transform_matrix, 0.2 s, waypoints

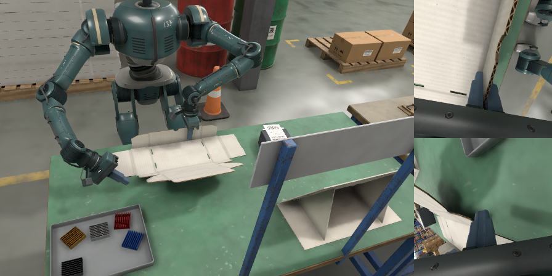R 580 -221 825, 22 70 -68, -4 -69 -73, 0. L 386 86 808, 2 0 -100, -100 4 -2, 3. Base. Camera 1344 -278 1679, -69 32 -65, 36 93 9
right matrix: 0.975 -0.039 0.221 0.580 -0.186 -0.687 0.702 -0.221 0.125 -0.725 -0.677 0.825; gripper: 0.000
left matrix: -0.041 -0.999 0.022 0.386 -0.999 0.041 0.002 0.086 -0.003 -0.022 -1.000 0.808; gripper: 0.003
base: 0.000 0.000 0.000

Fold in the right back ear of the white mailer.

right matrix: 0.980 -0.039 0.193 0.580 -0.167 -0.687 0.707 -0.185 0.105 -0.725 -0.680 0.814
left matrix: -0.041 -0.999 0.014 0.386 -0.999 0.041 0.000 0.086 0.000 -0.014 -1.000 0.806; gripper: 0.000
